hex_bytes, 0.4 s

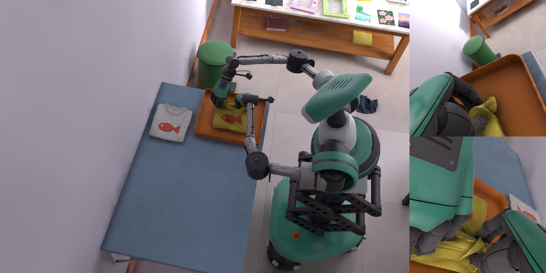R 148 1661 1384, -1 100 0, -46 -1 -89, 5, tips 16 40 123, 21 59 126, 4 59 126, -13 53 122, -28 55 109. L 266 1661 1356, 0 100 0, 6 0 -100, 7, tips 15 -39 122, 22 -61 125, 4 -61 125, -13 -57 122, -27 -58 109. Base. Camera 1705, 3 81 58, 100 -4 0

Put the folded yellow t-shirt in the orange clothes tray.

7DD7A384580880B7F4FFF80080080080080080080080080080080080080080080082379C844800800800FFF800800800800800800800800800800800800800800800800800800
